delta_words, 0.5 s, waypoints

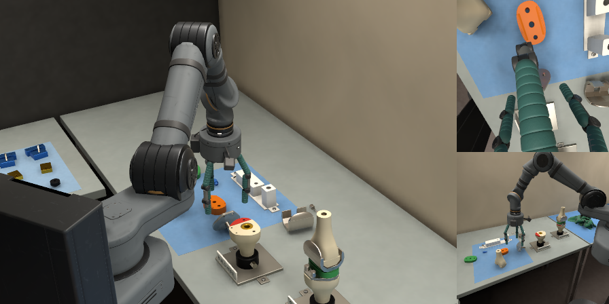R -71 1000 1639, -4 100 6, 55 -3 84, 102. Base. Camera 1081, -3 47 88, 100 5 0

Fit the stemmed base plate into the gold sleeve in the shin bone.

R left 3 down 51 away 4 tipaway 0 B500500500
